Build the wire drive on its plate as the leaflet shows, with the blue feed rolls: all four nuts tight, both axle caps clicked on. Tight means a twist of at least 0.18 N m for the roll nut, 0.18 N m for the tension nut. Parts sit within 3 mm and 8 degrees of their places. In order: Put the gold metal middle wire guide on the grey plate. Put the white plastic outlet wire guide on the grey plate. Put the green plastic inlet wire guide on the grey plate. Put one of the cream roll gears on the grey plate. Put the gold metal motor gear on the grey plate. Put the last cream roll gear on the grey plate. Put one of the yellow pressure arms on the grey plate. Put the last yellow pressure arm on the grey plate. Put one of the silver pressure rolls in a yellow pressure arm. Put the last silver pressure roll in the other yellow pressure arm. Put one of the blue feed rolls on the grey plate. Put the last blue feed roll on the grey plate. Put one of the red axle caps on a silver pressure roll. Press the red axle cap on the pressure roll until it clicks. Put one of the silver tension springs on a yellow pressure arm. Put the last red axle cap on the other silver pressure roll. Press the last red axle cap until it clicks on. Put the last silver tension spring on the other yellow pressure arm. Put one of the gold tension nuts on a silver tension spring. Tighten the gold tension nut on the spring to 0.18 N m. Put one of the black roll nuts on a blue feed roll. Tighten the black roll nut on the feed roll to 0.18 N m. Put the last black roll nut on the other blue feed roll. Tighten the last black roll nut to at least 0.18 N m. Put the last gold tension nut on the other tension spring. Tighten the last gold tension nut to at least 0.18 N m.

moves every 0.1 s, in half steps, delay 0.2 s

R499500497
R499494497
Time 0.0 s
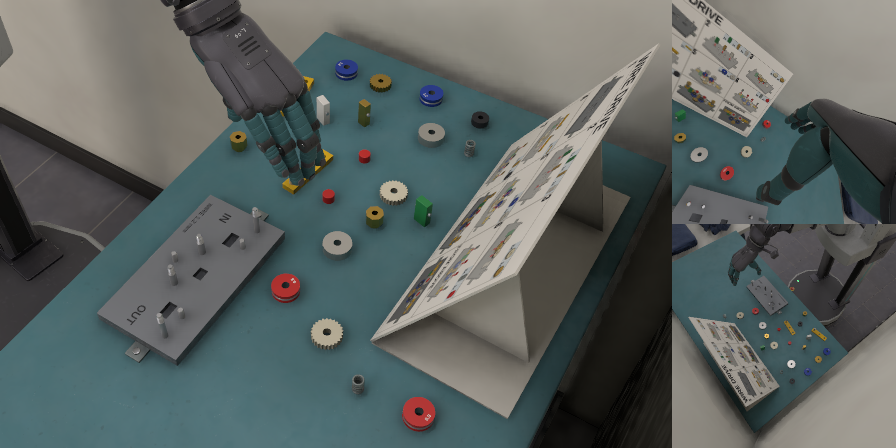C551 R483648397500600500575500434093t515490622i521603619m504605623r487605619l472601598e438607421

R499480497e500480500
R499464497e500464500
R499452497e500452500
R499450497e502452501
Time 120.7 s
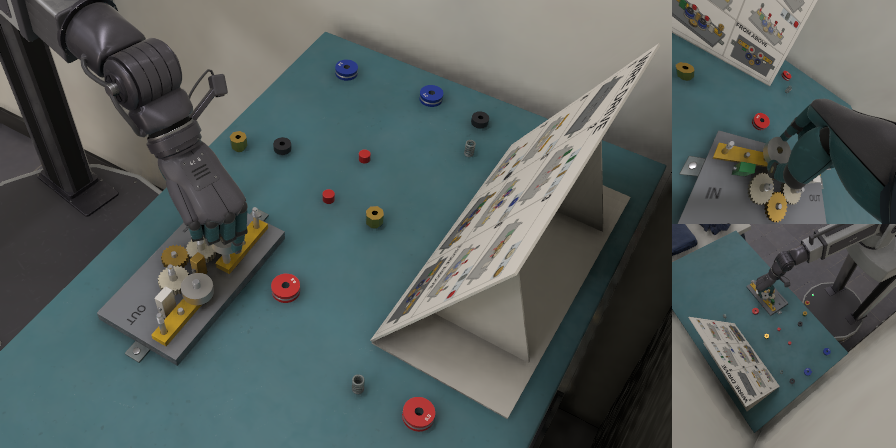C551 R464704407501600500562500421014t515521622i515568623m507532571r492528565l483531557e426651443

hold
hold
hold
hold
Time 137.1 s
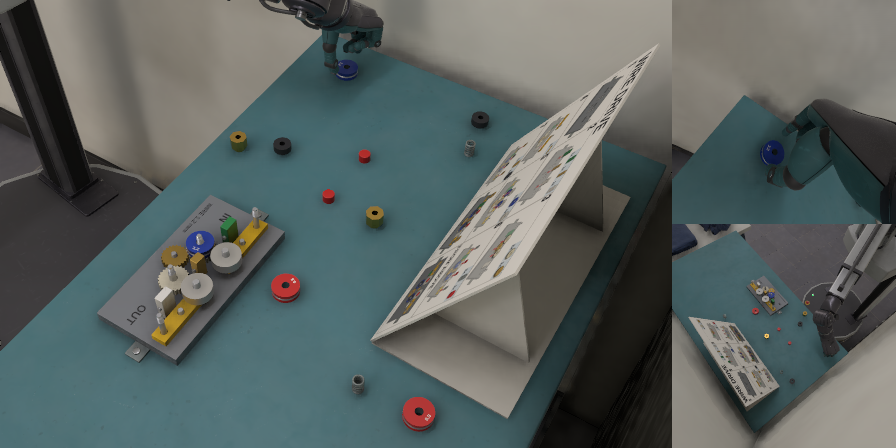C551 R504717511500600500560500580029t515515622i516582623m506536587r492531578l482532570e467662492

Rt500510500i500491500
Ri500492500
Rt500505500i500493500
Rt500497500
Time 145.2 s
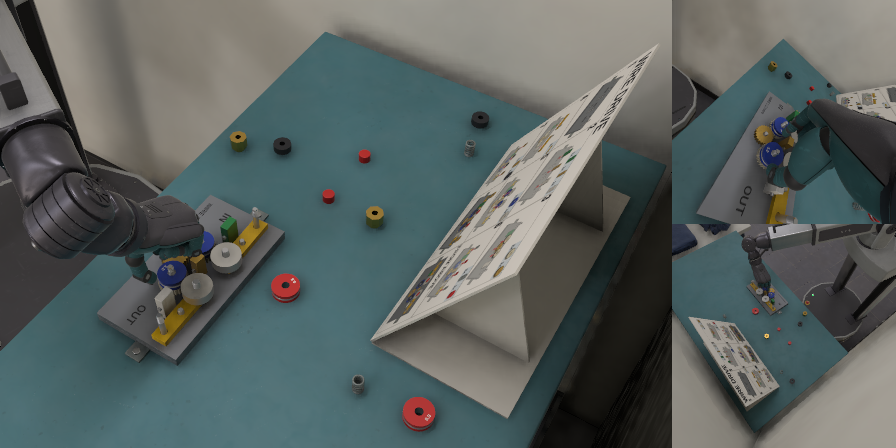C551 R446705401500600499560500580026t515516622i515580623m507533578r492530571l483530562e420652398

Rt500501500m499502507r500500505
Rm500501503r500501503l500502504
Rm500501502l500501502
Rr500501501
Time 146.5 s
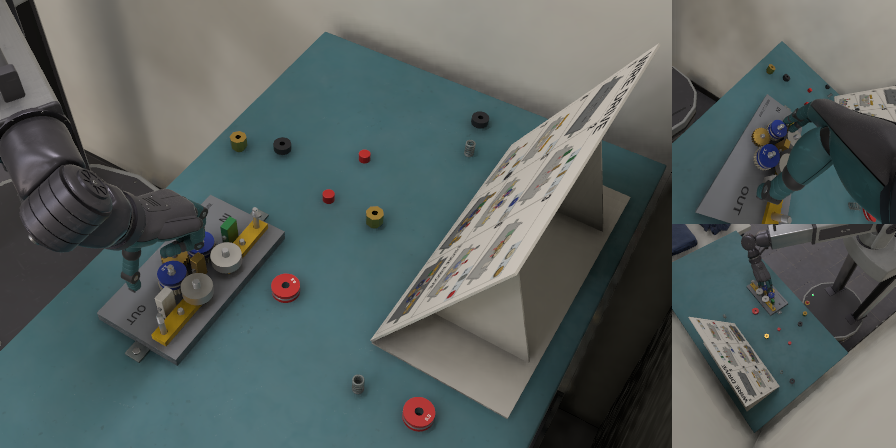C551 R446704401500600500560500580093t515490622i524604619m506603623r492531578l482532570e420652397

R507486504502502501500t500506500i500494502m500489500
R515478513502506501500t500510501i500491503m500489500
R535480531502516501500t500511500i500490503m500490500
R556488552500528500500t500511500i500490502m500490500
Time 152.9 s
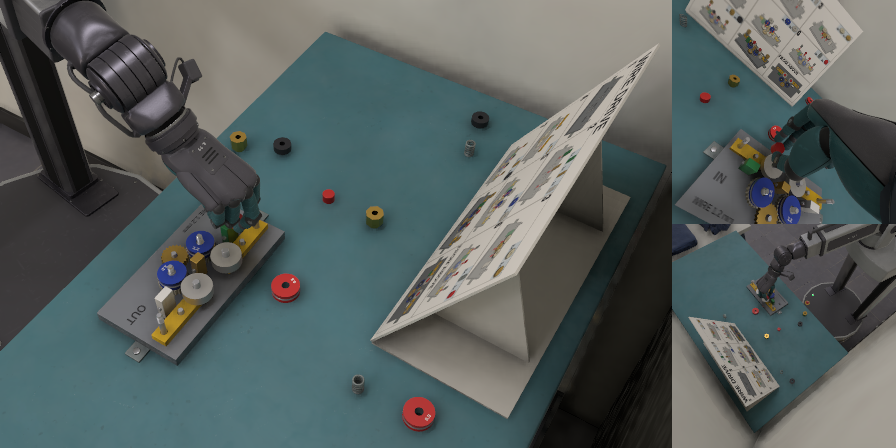C551 R465701408501600501586500449011t515534622i524561622m506559623r492529566l483531559e422649437

R497512494
hold
R501502498
hold
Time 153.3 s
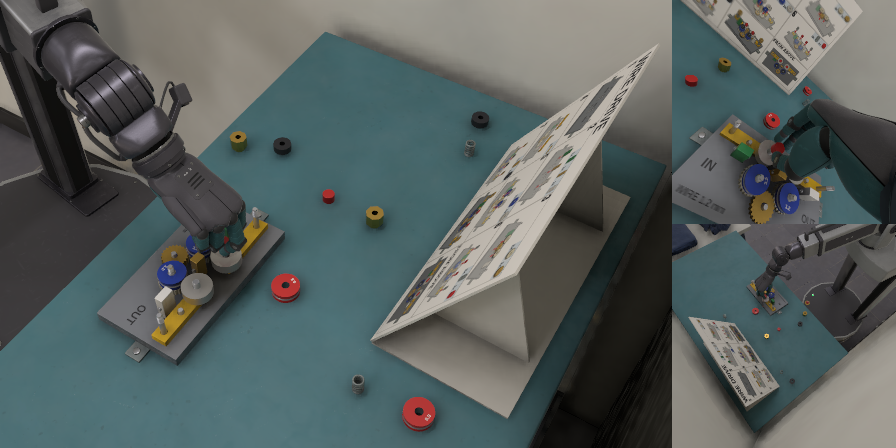C551 R463705407500600500585500447011t515534622i524561622m506559623r492529566l483531559e421652436

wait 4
R500502500
hold
Rt499506498r500500498
hold
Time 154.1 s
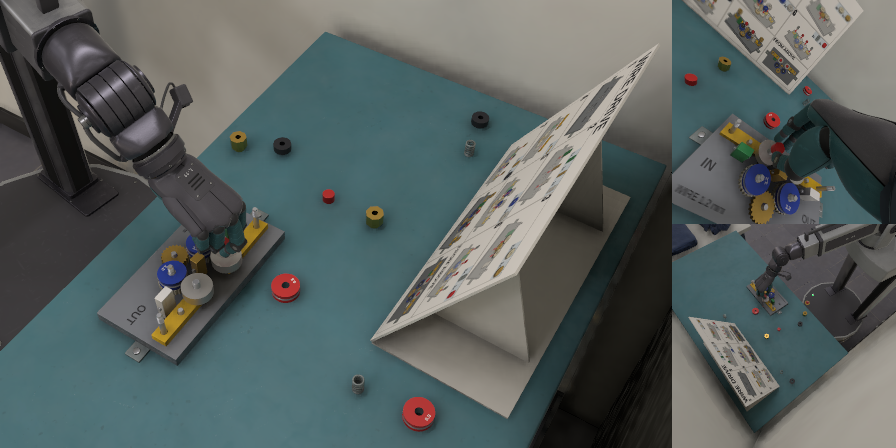C551 R463705407500600500585500447011t515534622i524561622m506559623r492529566l483531559e421652436

hold
hold
R500502500
R502506501
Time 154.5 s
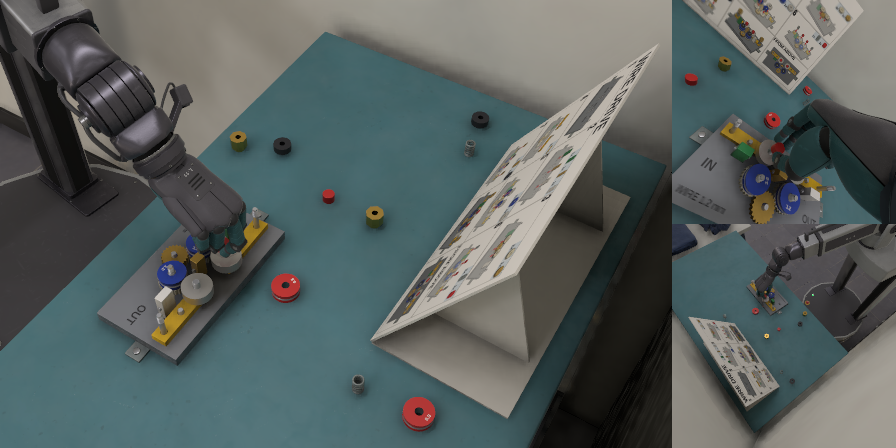C551 R463705407500600500585500447011t514534621i524561622m506559623r492529566l483531559e421652436

R502508501
R501510498
R499510497
R499510497
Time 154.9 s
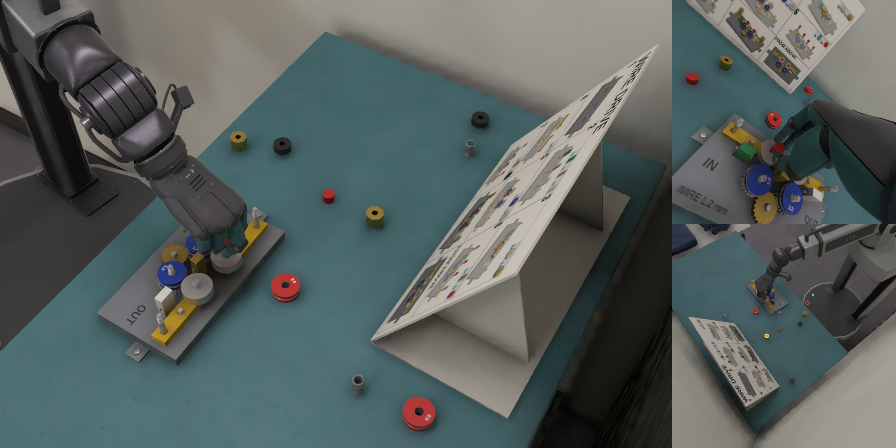C551 R463706407500600500585500447011t514534621i524561622m506559623r492529566l483531559e421653437

R501510498
R501508498t501506498i499496499
hold
hold
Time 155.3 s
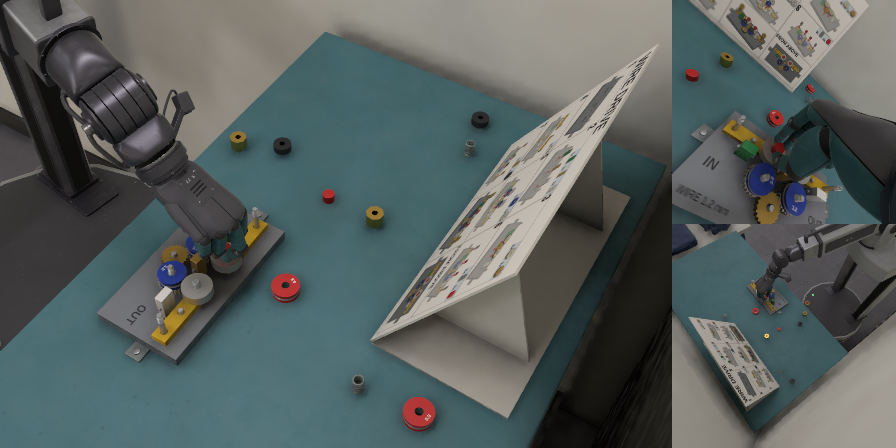C551 R463708407500600500585500447011t514534621i524561622m506559623r492529566l483531559e421655436

Rt501505499i499497500m500497499
Rt500502500i500499500m500499500r500500499l501500500
Rt500499500i500501500m500501500r500499500l500499500
Rr499500500l500500501
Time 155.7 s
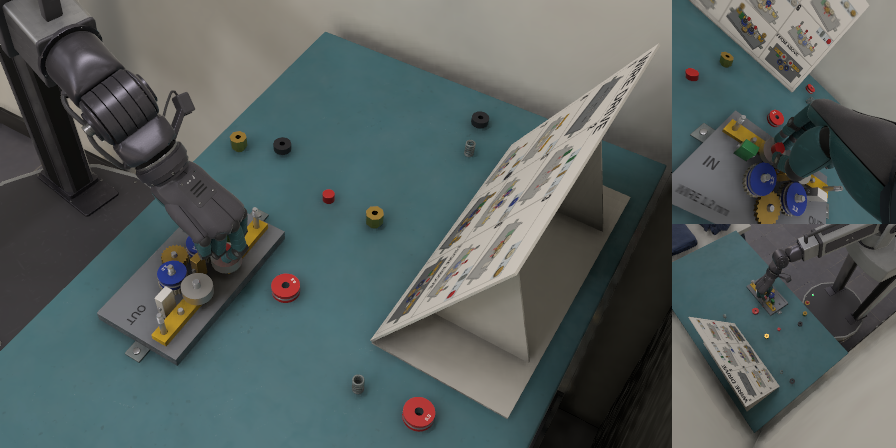C551 R463708407500600500585500447013t514533622i524562623m506560623r492529566l483531559e421655436

Rt500499500i500502500m500501500r500501500l500500501
Rt500499500i500501500m500501500r500501500l500501500
Rt500498500i500503500m500502500
Ri500501500
Rt500498500m500504500r500500503l500500502
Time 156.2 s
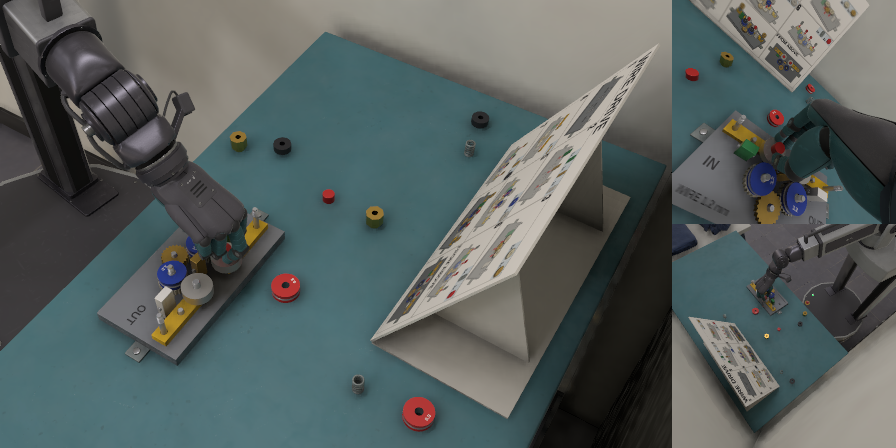C551 R463708407500600500585500447016t514532622i524564623m506562623r492529567l482531559e421655436

Rt501499500i500501500l500499506
Rt501499500r499500503l500500506
Rr499501504
hold
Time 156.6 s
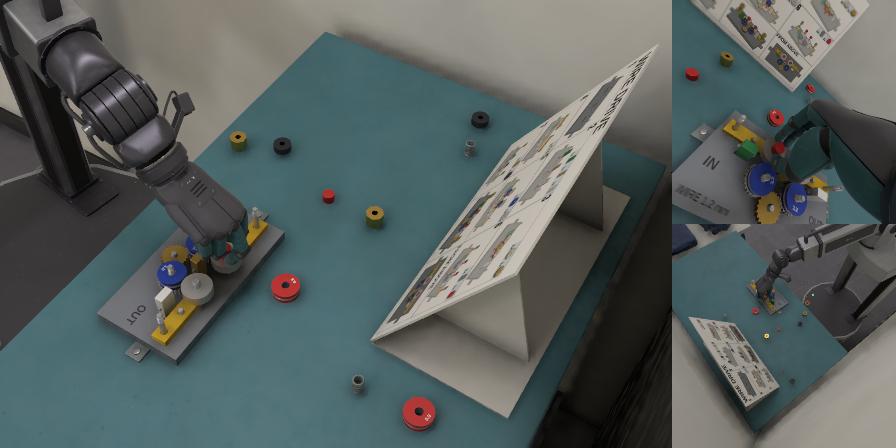C551 R463708407500600500585500447019t514530622i524565623m506565623r492529570l482531563e421655436

R501498498r500501503l500501502
R501494498r500501503l500501502
R500488500r500501503l500501502
R501482498r500501503l500501502
R507482492r500500503l501500504
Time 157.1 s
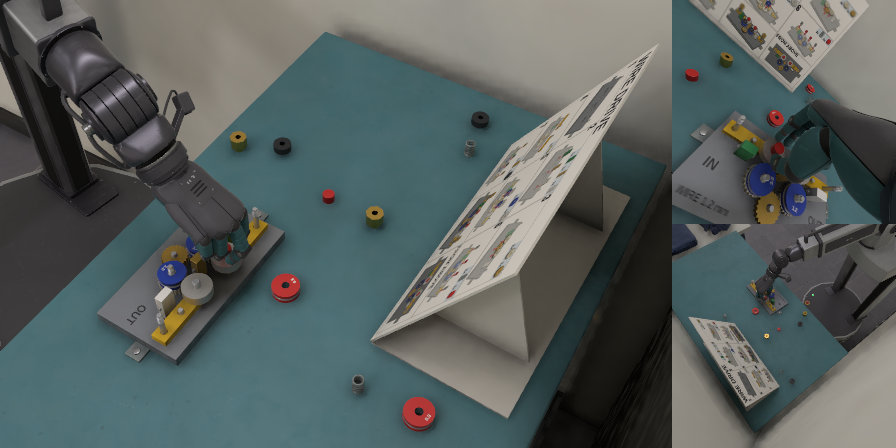C551 R463707407500600500585500447020t515530622i524565623m506565623r492531575l482532566e421654437

R515488485
R519496483
R517502482
R511508488
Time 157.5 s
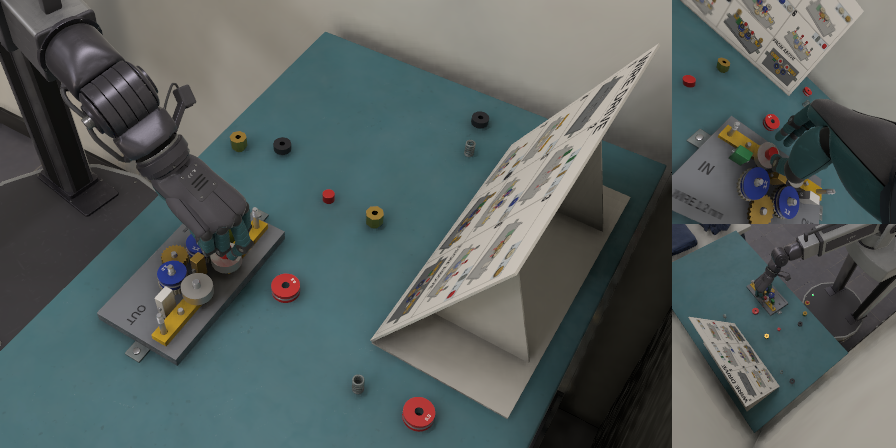C551 R466704405500600500585500447020t515530622i524565623m506565623r492531578l482532570e423652434

R503514495
R500516500
R498516499
R501516498
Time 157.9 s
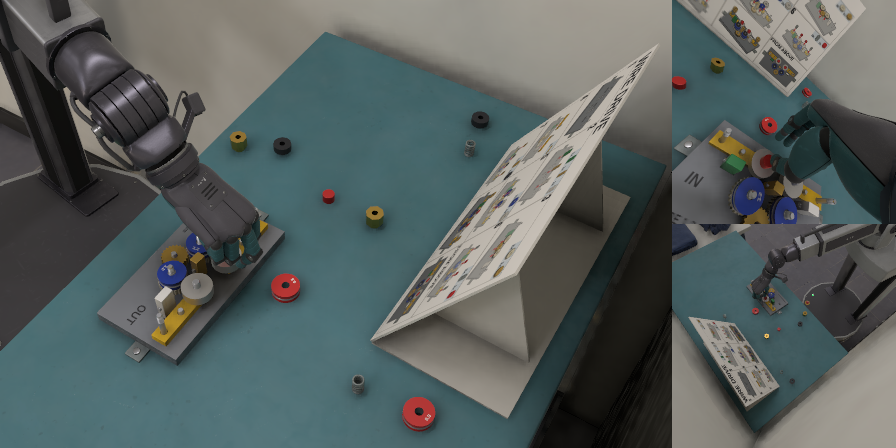C551 R467706404500600500585500447019t515531621i524565623m506565623r492531578l482532570e425653433

Rt501497502
hold
R501514498t500496502
hold
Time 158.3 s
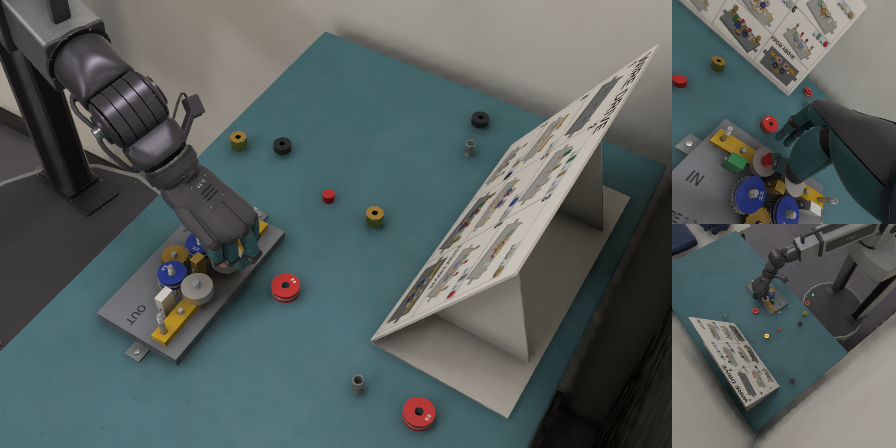C551 R467706404500600500585500447018t515532621i524565623m506565623r492531578l482532570e425653433

Rt500496502
R501510498t501493502i500503500m501503500
R505494503t501492502
R513478510498504499500t501492502
